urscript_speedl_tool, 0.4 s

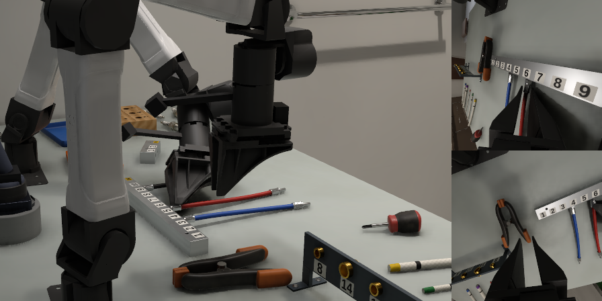R -3 358 983, -2 100 -1, -30 0 95, 21. L -74 454 1166, 11 67 -74, -34 72 60, 16. Camera 1278, 1 30 95, 100 -2 0

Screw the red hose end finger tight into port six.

speedl(in_tool([0.000, 0.000, 0.000, 0.00, 0.00, 0.00]), a=5) # right
rq_move(184) # right
speedl(in_tool([0.002, -0.007, 0.006, -0.36, 0.00, -0.09]), a=5) # left
rq_move(170) # left
